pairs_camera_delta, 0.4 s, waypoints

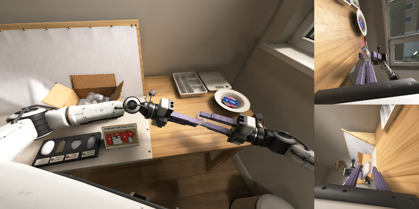R 190 61 498, -88 -27 39, 9 71 70, 46. L 152 75 477, 95 27 17, 31 -62 -73, 5. Base. Head 15 48. Camera 529, 0 -67 -74

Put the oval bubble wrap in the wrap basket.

R: position x=-3 y=-1 z=+1 rotation rx=+0.0 ry=+0.1 rz=-0.1 grip=-8 | L: position x=+0 y=+0 z=+0 rotation rx=+0.0 ry=-0.1 rz=+0.1 grip=-5 | base forward=+0 left=+0 turn_left=+0.0
